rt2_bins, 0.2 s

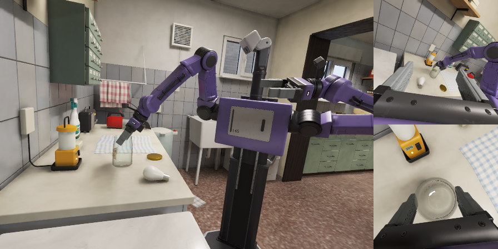R 437 -509 126, 26 -48 -84, -88 -48 1, 81. L 378 74 410, 37 -93 -7, -87 -37 32, 94. Camera 1074 127 373, -88 -43 -17, -45 89 9

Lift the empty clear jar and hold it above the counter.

0 128 128 130 128 128 128 65 130 127 127 128 128 128 0
